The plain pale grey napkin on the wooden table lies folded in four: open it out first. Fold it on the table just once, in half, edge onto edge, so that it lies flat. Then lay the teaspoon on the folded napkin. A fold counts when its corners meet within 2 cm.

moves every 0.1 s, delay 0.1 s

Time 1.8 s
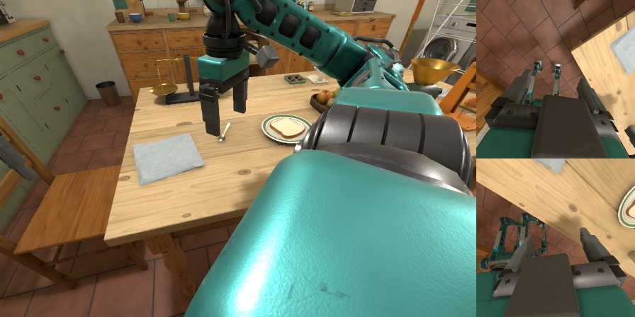C542 R494558344500600500550500587094e561534347 L416555290500600500550500587094e405511218

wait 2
R499500499499501501500
R496501498498503501500
R494502497496505502500
R492503495495507503500
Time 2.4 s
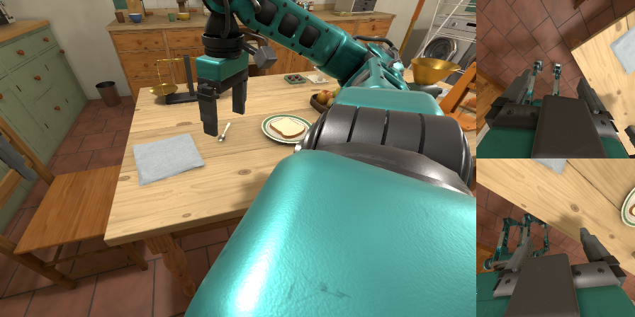C542 R493558343498600497554504584094e561534347 L416555290500600500550500587094e405511218

R490503493493509504500
R488503492492511504500
R486503491490513504500
R484503491488515504500
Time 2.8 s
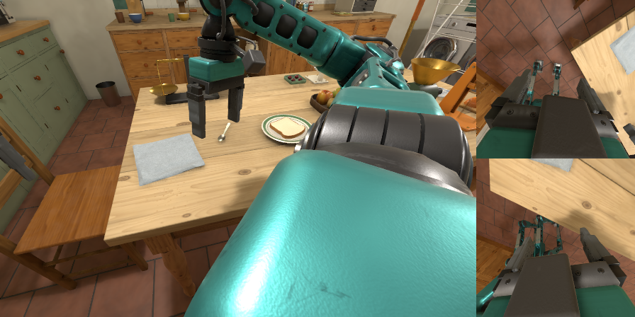C542 R488560340492599487564515575094e561534347 L416555290500600500550500587094e405511218

R481502490486518505500e499503500
R479500489485520505500e497506501
R477499489482522504500
R476497490480525503500
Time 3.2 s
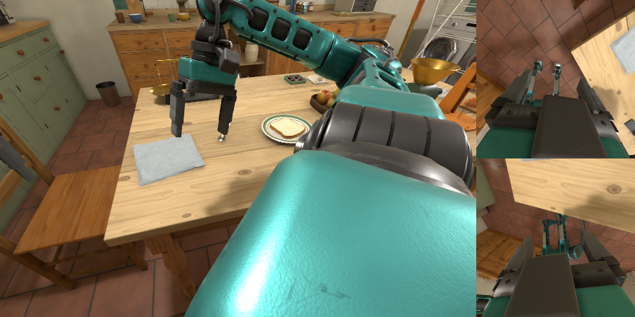C542 R478559335477592467583536543094e560534348 L416555290500600500550500587094e405511218

R474495492478527501500
R472494494475529500500e500500500
R470492498473531499500e497506501
R469490502471533499500e499505500
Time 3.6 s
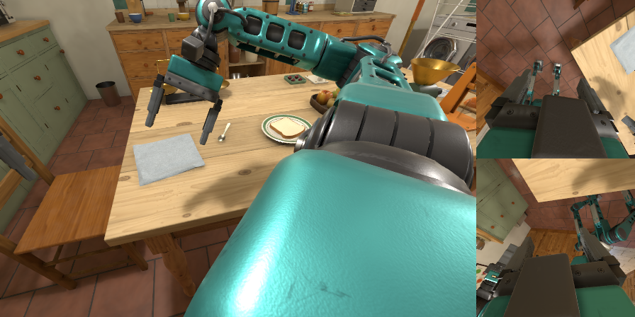C542 R468559333461578451590543495094e560534348 L416556290500600500550500587094e405512218

R468489507468534497500e501501500
R468488513465535495500e498501501
R468488521463536494500e498502501
R469489529461537494500e500501500
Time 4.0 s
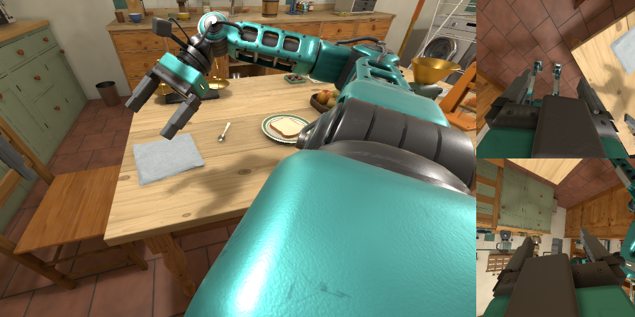C542 R452552338433551446568512427094e559534348 L416555290500600500550500587094e405511218

R471491537458538494500e500501500
R475495545455538493500e500502500
R479498553453539494500e500501500
R484501561450540496500e501497500
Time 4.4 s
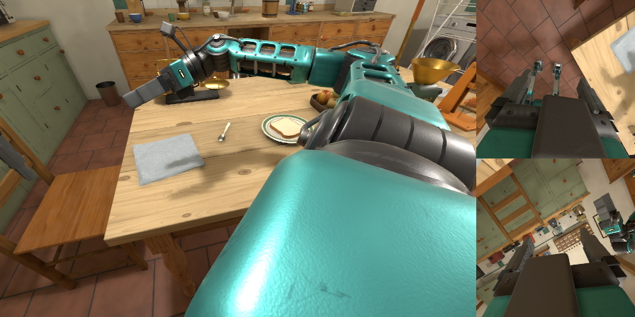C542 R442550355412530463523457413094e559535348 L416555290500600500550500587094e405511218

R491506569447541499500e499497501
R500511576444543502500
R508517574443542505500
R514520564449538507500
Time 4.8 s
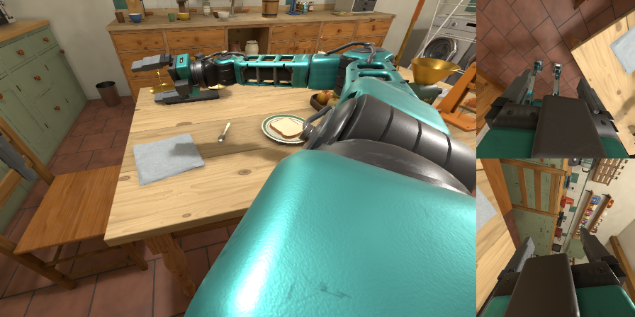C542 R440554390402515512483402487094e558535348 L416555290500600500550500587094e405511218

R517521550456533507500
R518522538461528507500
R517524528465524506500
R516527521467522505500
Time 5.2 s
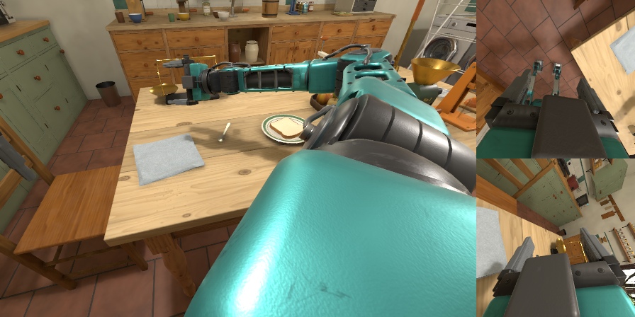C542 R447563407411521541499411545094e558535348 L416555290500600500550500587094e405511218

R516529516468521504500
R517532513467521503500
R520537511466523502500
R525542512464526501500
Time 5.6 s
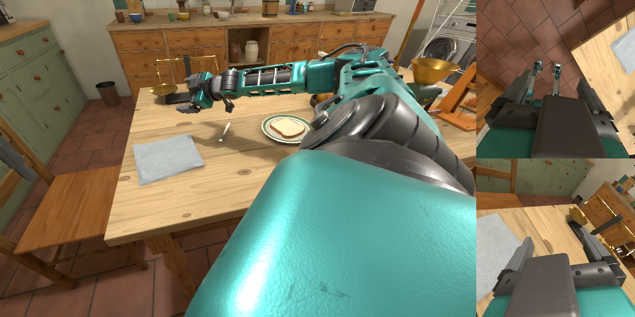C542 R456579414428544554530450581094e557535349 L416555290500600500550500587094e405511218

R529545513463529499500
R531542513464532498500
R530536510467532497500e485508505
R528528507472530496500e485502505
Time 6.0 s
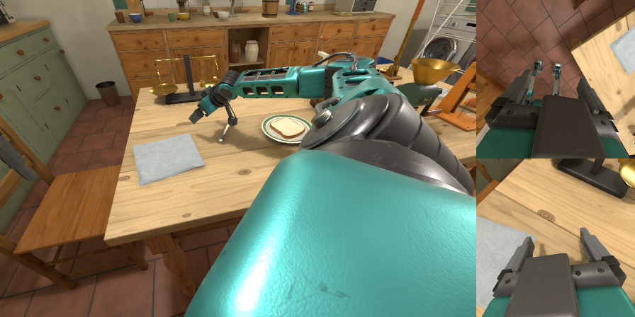C542 R470598419455575549568493573094e552539350 L416555290500600500550500587094e405511218

R525519505477527496500e485502505
R522514502479525496500e484502505
R518510498481524495500e484501504
R516505496483522495500e483499505
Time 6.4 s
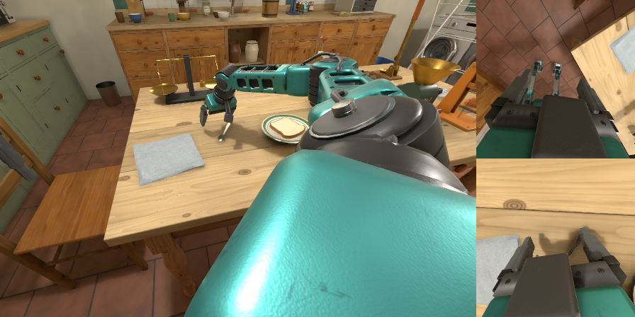C542 R480604420477591534591508540094e545540352 L416555290500600500550500587094e405511218

R514501494484520496500e484498505
R511498493486518496500e487496503
R509496493488516496500e488495503
R507493493489515496500
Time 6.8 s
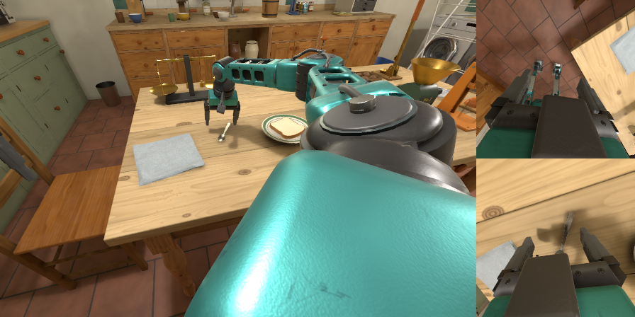C542 R485604417490598518599508511094e539538354 L416555290500600500550500587094e405511218

R507492493490513496500
R505492493491511497500
R504492495493510497500e491494501
R503493495495508498500e494493502
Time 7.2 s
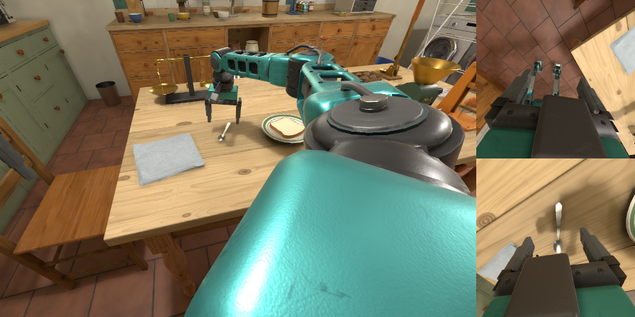C542 R487600415497600506600504493094e536537355 L416555290500600500550500587094e405511218

R502494496496506498500
R503495497496505498500
R501496498
R501499499499501500500
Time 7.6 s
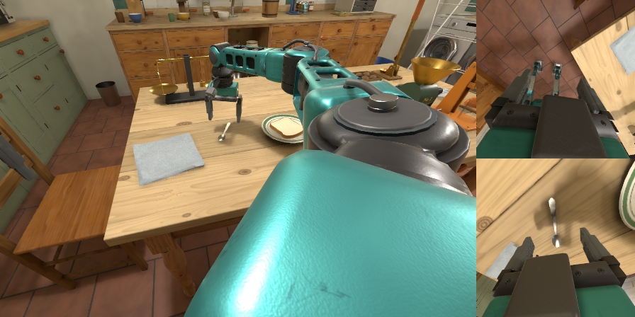C542 R488598413500600500599500484094e533535355 L416555290500600500550500587094e405511218

R500500500
hold
hold
hold
R500510501500501500472
